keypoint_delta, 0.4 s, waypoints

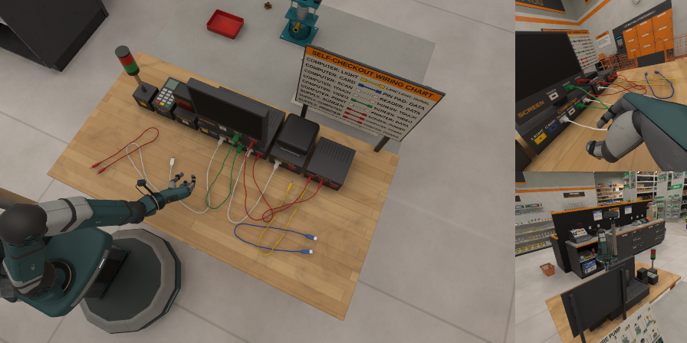R -272 1150 405, 17 49 85, 98 1 -20, 16, tips 15 25 124, 15 68 125, 7 44 74. Base. Camera 2088, 0 94 35, 100 0 0

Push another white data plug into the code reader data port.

R425540524471499500472498510t500500500i500500500m500500500 B500500500
